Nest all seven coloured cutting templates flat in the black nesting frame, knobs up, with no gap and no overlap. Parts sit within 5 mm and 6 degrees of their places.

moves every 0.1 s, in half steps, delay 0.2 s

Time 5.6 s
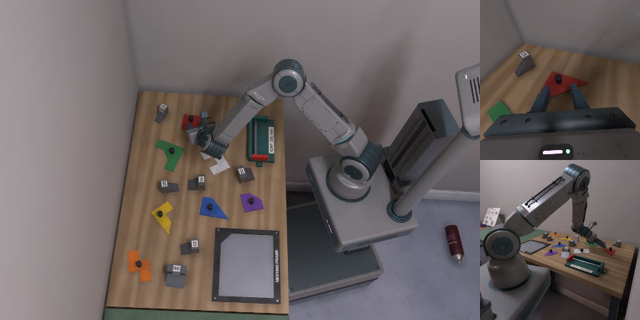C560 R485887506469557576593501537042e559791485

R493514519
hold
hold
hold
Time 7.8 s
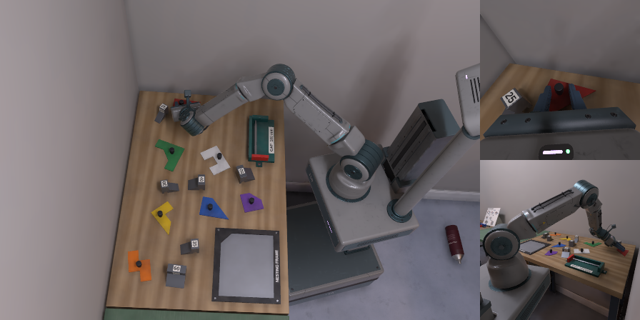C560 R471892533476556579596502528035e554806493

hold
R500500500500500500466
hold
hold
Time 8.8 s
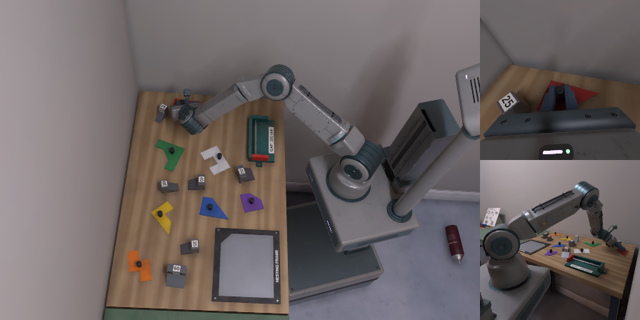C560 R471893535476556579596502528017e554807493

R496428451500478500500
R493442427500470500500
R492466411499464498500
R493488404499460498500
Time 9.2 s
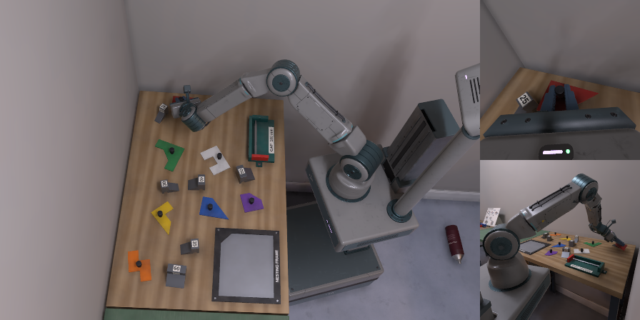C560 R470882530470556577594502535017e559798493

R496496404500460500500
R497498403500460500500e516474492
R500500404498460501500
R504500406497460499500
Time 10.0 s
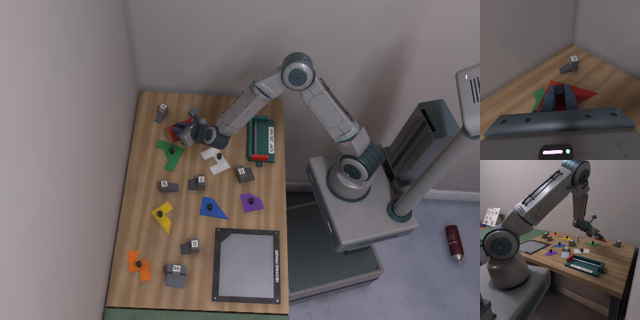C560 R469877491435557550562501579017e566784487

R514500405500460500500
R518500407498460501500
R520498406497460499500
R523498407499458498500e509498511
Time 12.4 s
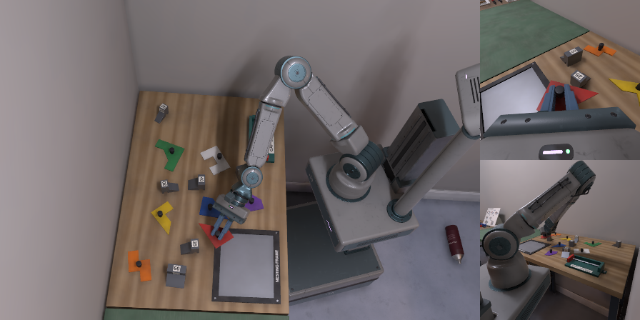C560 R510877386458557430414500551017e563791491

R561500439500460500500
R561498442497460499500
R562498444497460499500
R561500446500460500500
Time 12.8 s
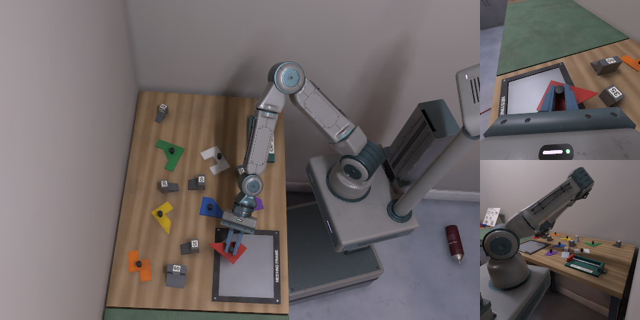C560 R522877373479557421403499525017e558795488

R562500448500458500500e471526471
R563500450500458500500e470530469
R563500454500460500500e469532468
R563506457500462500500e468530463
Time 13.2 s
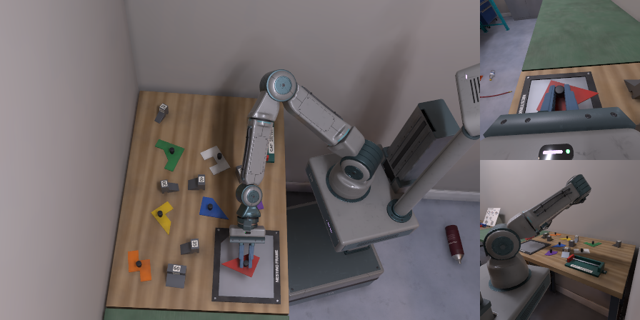C560 R534877362502557418400500497017e552800483

R559514462500464500500
R543532471500474500500
R527544483500484500500
R515544493499492498500
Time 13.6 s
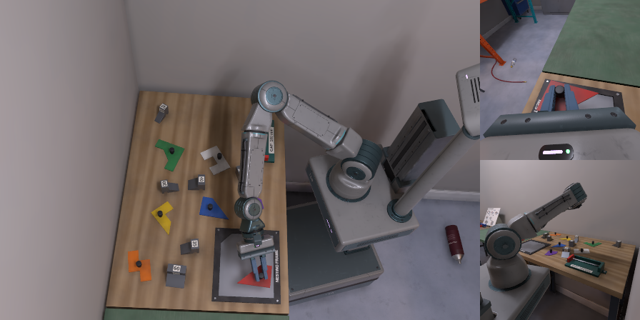C560 R548879352526557423405499467017e544808474

R504534500
R500518500
hold
R500500500501500502500
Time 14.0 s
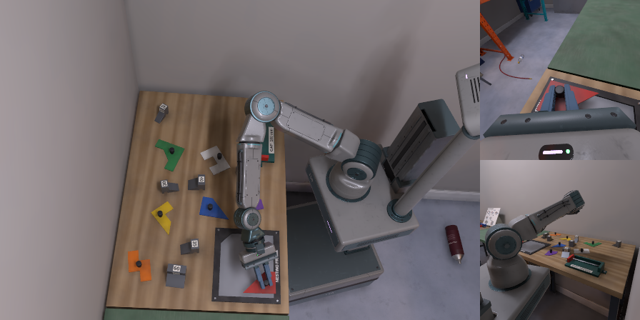C560 R550887350531557424407500463017e542814472

hold
hold
R495506496498502501500
R491512494
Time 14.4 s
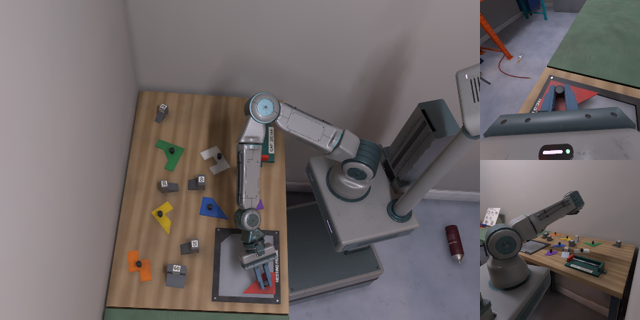C560 R550888350530558424407499463017e541814472

R491516494
R496516498
R500514500
R500512500
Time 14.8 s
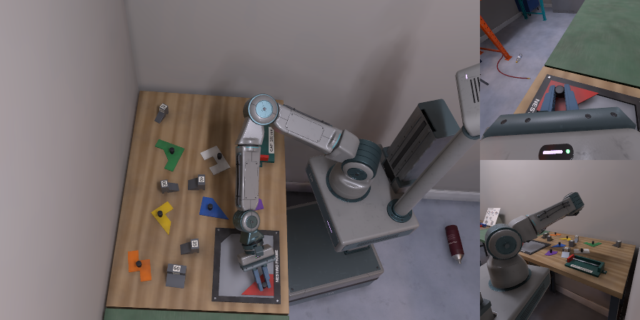C560 R549890349529557423407499463017e541816471

R502508499
R502506496
R504504495
R504502495
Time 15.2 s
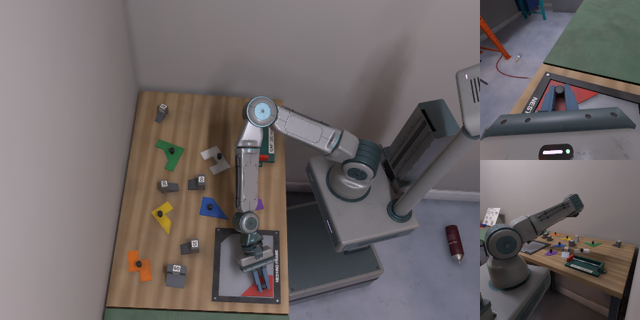C560 R549892349529557423407499463017e540817470

R503500498
R502500499
hold
hold
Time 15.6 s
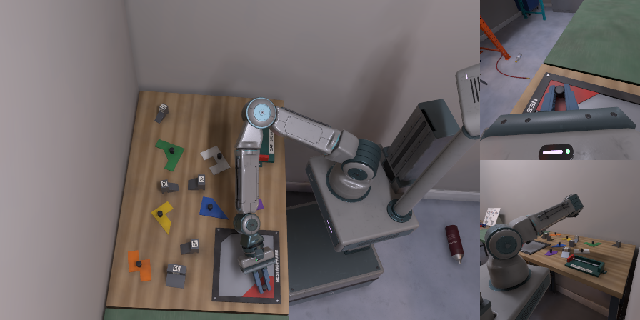C560 R550893348529557423407499464017e540817469

R502502499500500500514
hold
hold
hold
hold
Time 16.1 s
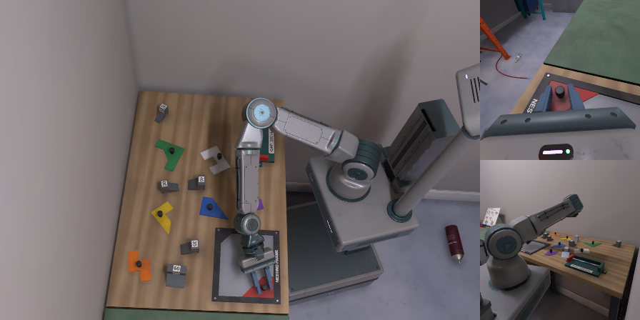C560 R550893348529557423407499464031e540817469

hold
R498482501
R491460501500502500500
R469440503500508500500
R440436506502516499503
R409450509502524499500e518468517
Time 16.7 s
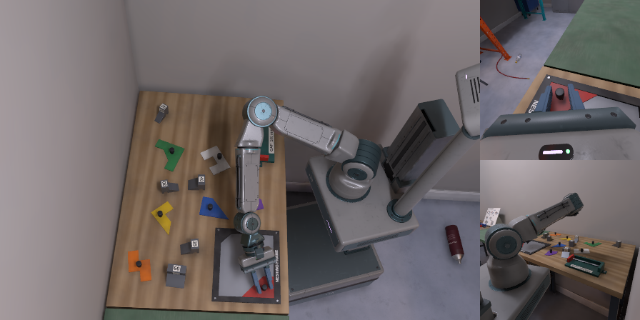C560 R549889348529557423407499464031e540815470

R390472508501530502503e511484514
R381490509501532502500
R380496510503532501503
R379500513502532499500
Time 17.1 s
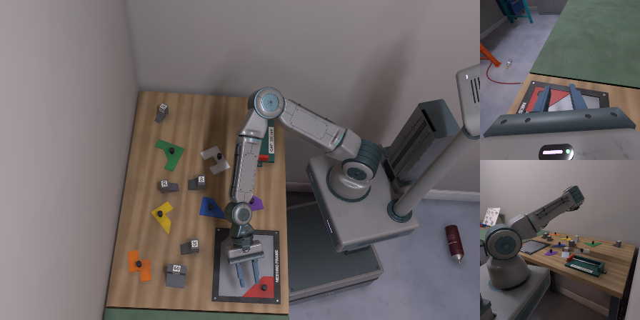C560 R533879350517558420402499479037e544808473

R379502513503532501500
R379504513503532501500
R381502512501532502500
R379502513501532502500
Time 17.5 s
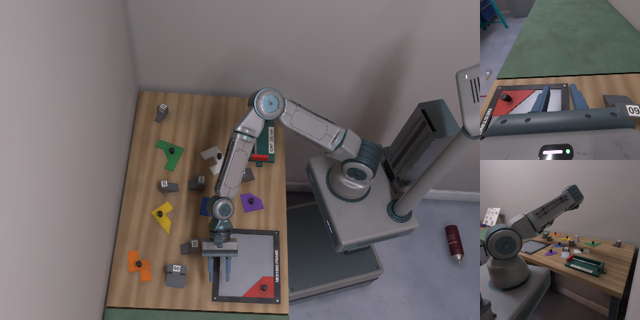C560 R506879353497559419400499503040e544807470

R378502516503534501503e490506469
R380500515503534501500e490504461
R380502515503532501500
R385502514503530501500
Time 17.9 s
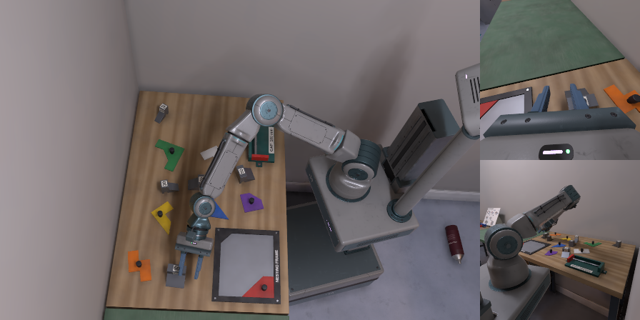C560 R484879355481559422403499523042e542807465

R391502513503530501500
R407502512502526499500
R425500511500522500500
R447502509500516500500
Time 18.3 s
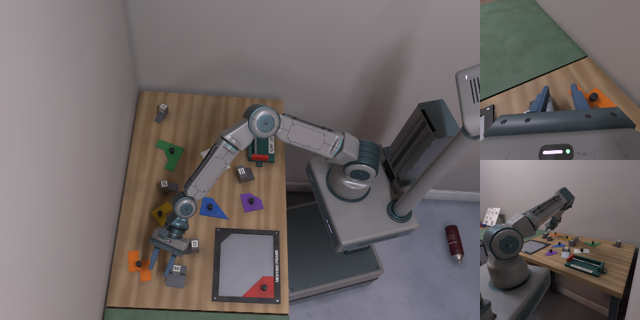C560 R459879359464561429411499545043e540810453

R465500505501510502500
R482500502
hold
R500500500500502500500
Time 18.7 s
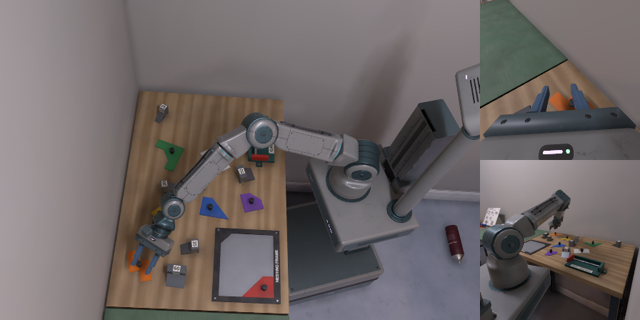C560 R449879360458561433415499553043e539811449

hold
hold
B496500496
B484500487
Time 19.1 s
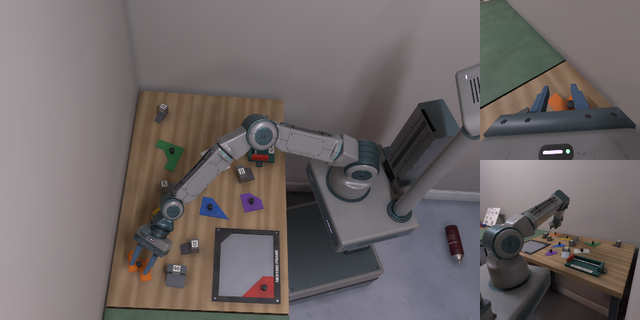C560 R448879360457561433416499554043e539811448

B470501476
R503496505 B465501470
B473501477
R499502498
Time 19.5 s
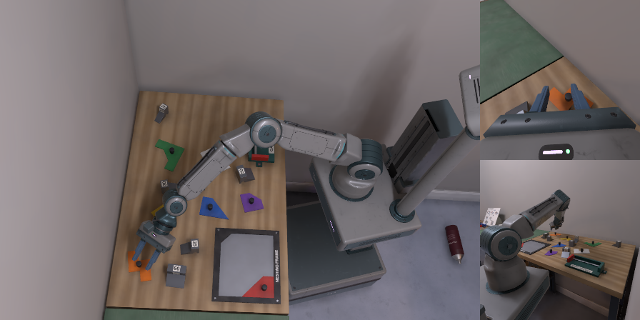C560 R452879370454561435418499558043e548811456

hold
R498502497
hold
hold
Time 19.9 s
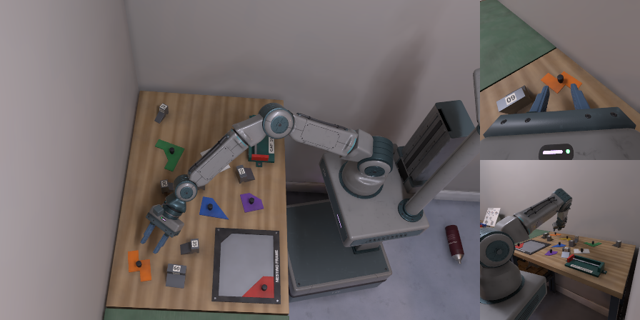C560 R455879378452561437420499560043e551811459

hold
R492512491
R483526480
R474542465
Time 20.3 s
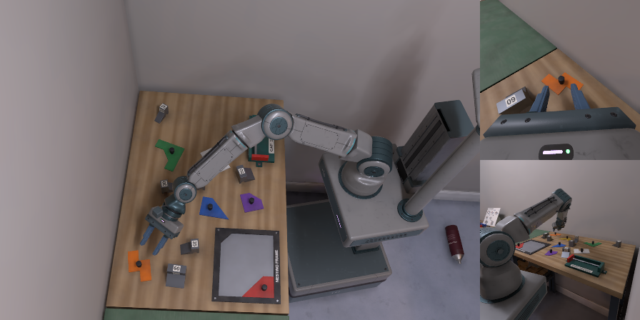C560 R454879377452561437420499560043e551811458

R469546458
R471542459
R475534466500500500491
R481526476
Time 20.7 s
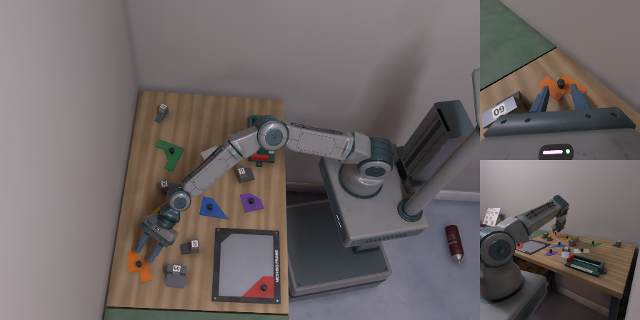C560 R450886371452561437420499560043e548820451

R488516484
R493508493
R498502497
hold
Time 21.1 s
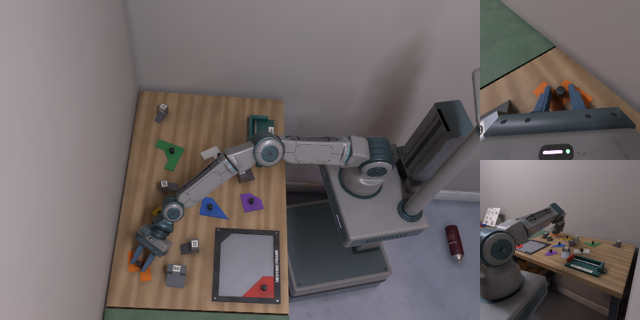C560 R445892366452561436420499560034e546829443

R500498500500500500466
R500498500
hold
hold
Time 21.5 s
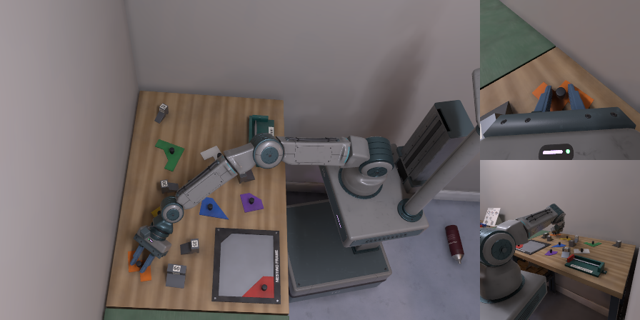C560 R445892365452561437420499560017e546829443

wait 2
R500482500
R503460501
R518436503
R541426506500502500500
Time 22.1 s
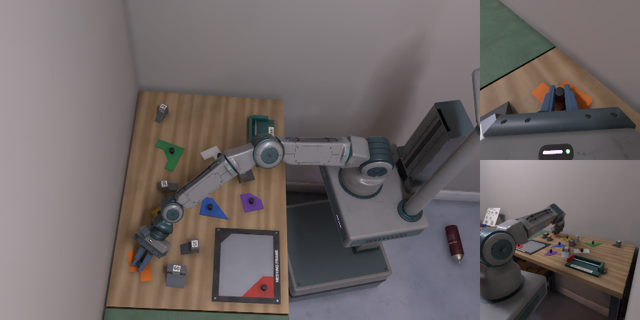C560 R445891365452561437420500560017e546829443

R568436508500504500500
R591456510500504500500
R605478511500504500500
R608490512500506500500
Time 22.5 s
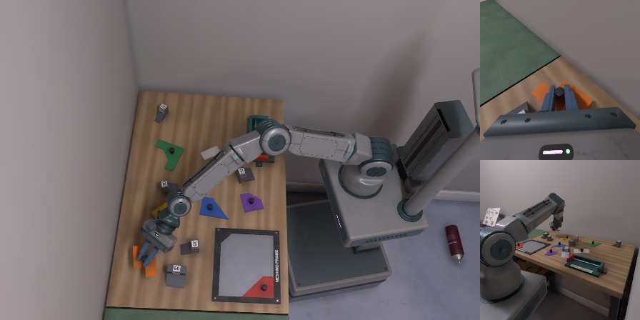C560 R453878366451561437421499561017e550812447

R609498511501506497500
R609500511501506497500
R609498511502506499500
R608498509500506500500e544442506
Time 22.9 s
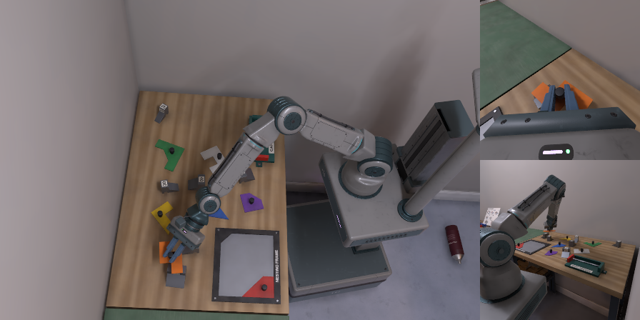C560 R474875368449560439423499564017e559795455

R608500509e543446502
R608500509499504498500e544450499
R608498509500506500500e543452497
R608498509502506499500e542456493
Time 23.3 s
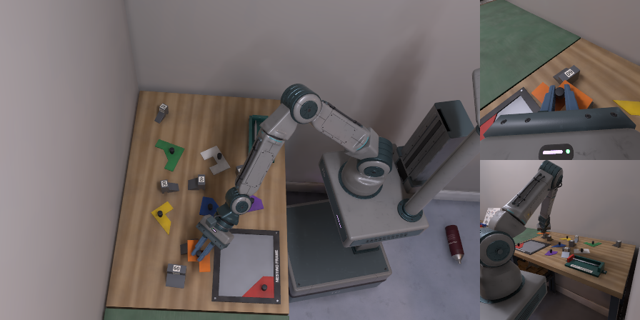C560 R496875370446561441426499567017e567782457

R608500509502506499500e542458488
R607500510500506500500e542462484
R608502509500506500500e540466480
R606510508500504500500e531474478
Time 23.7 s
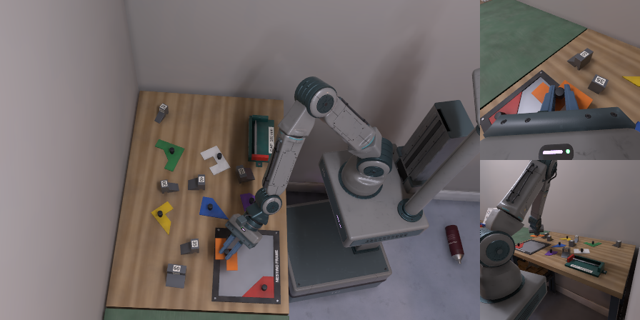C560 R518875371444561444429499570017e576773455

R597524509500504500500
R580538508500504500500
R551552504
R524556502
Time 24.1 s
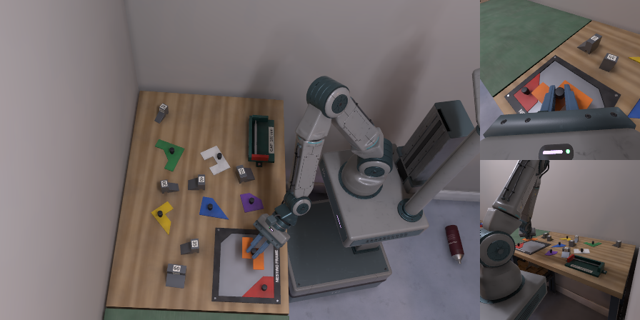C560 R540877373442560446431499573017e582768451

R507548500501500497500
R501532502
R500514500
R500504500
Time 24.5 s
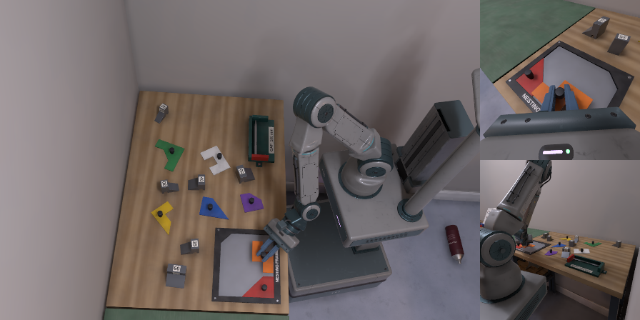C560 R546888373442561446432500573017e573776448

hold
hold
R501504497
R500508496498500501500
R500510496
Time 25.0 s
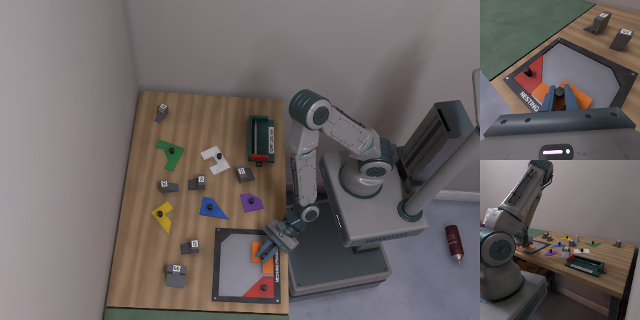C560 R546890373442561446432500573017e571778447

R499510498
R502508499
R503506498
R504502495
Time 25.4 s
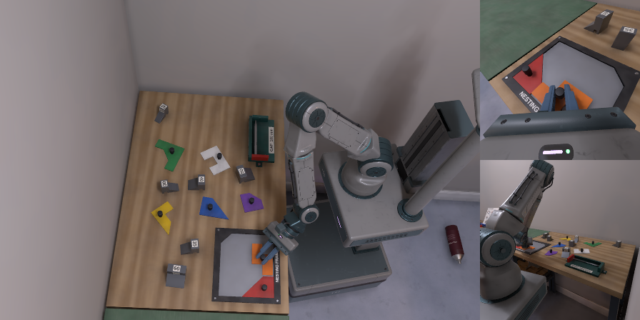C560 R546892373442561446432500573017e569780447

R504502495
hold
hold
R502500499
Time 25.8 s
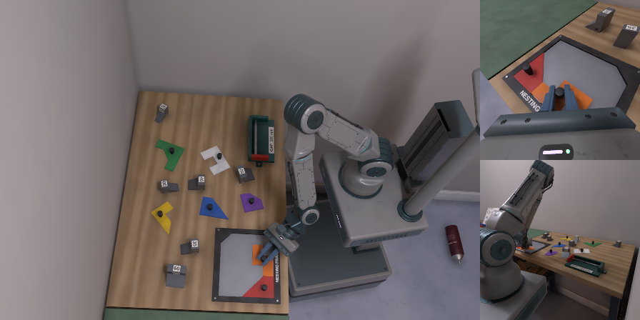C560 R547893372442561446432500574017e568781446

hold
hold
R501500497500498500514
hold
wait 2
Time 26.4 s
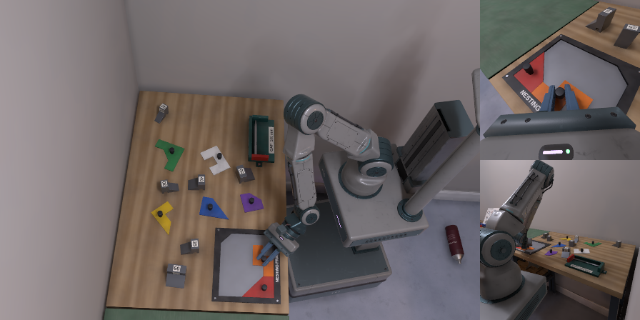C560 R547893372442561446431500573031e568782445

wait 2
R499484503
R496466505
R480448521
R461446543498502501503
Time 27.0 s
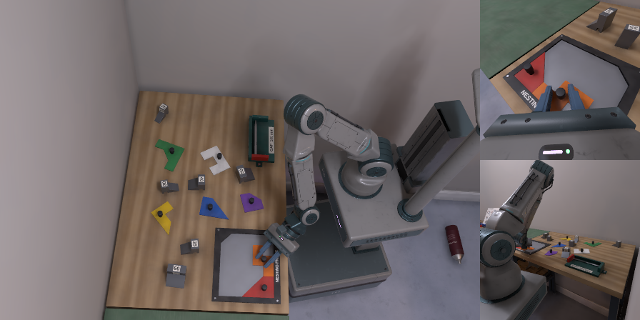C560 R547892372442561446431500573031e569781446

R444458562
R437478574498502501505
R434490580498500501500e514500581
R437496585e509508584
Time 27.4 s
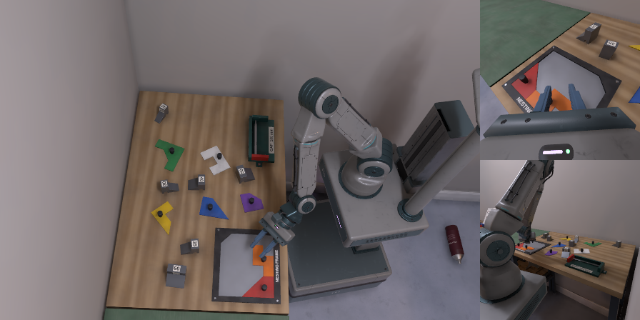C560 R541882379441560446432500573034e578772456

R441498588498500501500e509514588
R444500588498500501505e510520590
R446500592498500501500e517524593
R450500591498502501500e520528593
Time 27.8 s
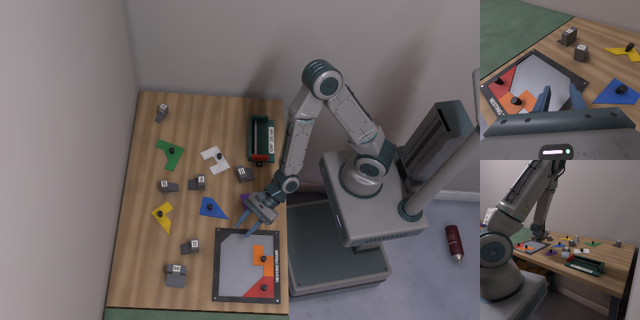C560 R528881396441559446432500573037e581773473

R456500590498502501500e525532590
R461500582498500501500e526532585
R468500571498500501500
R476498557
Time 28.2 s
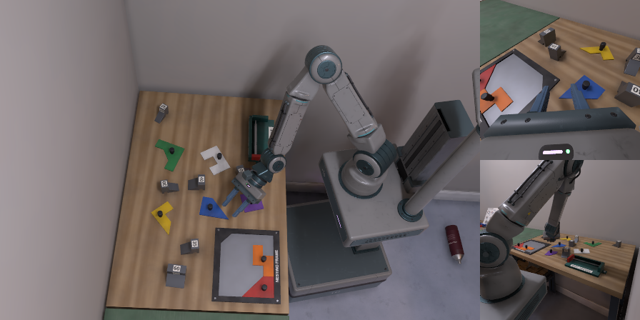C560 R518881415440559446433500574042e585778491

R485500540499500503500
R491500527
R497500514
hold
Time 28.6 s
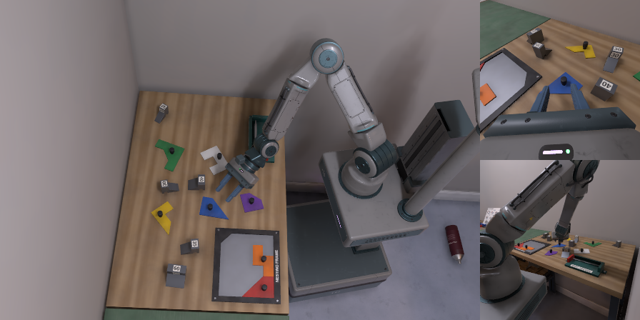C560 R513881428439558445433500574042e589784504

hold
R499500498
hold
R495506496
R486518488
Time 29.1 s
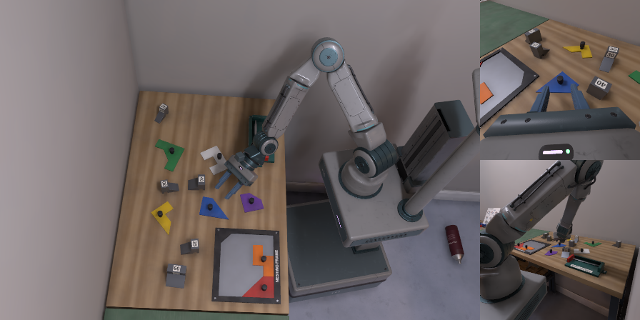C560 R512881430439557445433499574042e590785506

R474532476
R466542467502500499500
R464544464
R466538467
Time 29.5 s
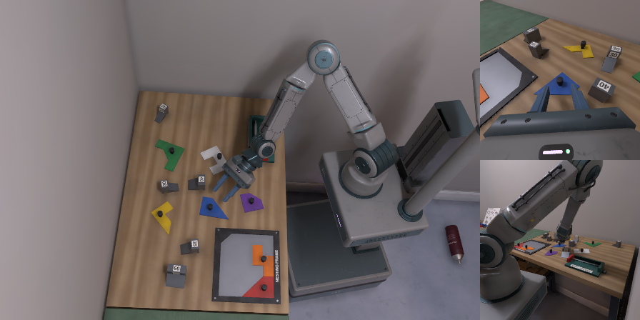C560 R509884427439557445433499574042e585787504

R474530476502502499492
R481518484
R489510490e484504482
Re495502491
